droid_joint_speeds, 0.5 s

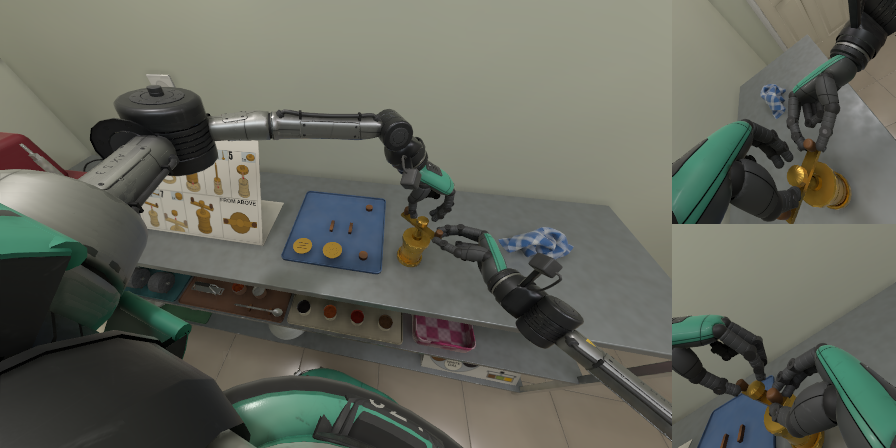R joints 21 55 -50 116 -15 -14 144, 476 -58 149, 24 92 -30, 97 -25 1, 11, tips 16 33 124, 24 59 126, 7 59 125, -10 43 55, -22 42 51. L joints 91 34 -95 93 94 -47 -12, 504 -10 179, 1 0 -100, -37 93 0, 30, tips 15 -24 124, 23 -69 126, 7 -69 125, -10 -41 63, -21 -39 57. Torso joints 307. Base. Head 23 46. Camera 102 31 560, 59 27 -76, 39 -92 -3

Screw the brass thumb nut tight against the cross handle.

[0.00, 0.00, 0.00, 0.00, 0.00, 0.00, 0.00, 1.00, 0.000, 0.000, 0.000, 0.000, 0.000, 0.000, 0.000, 0.000, 0.000, 0.000, 0.000, 0.000, 0.000, 0.000, 0.000, 0.11, -0.14, -0.13, 0.36, -1.29, -0.58, 2.55, 0.69, 0.000, 0.000, 0.000, 0.000, 0.000, 0.000, 0.000, 0.000, 0.000, 0.000, 0.000, 0.004, -0.001, 0.000, 0.002, 0.000, 0.000, 0.000, 0.000, 0.00, 0.00]
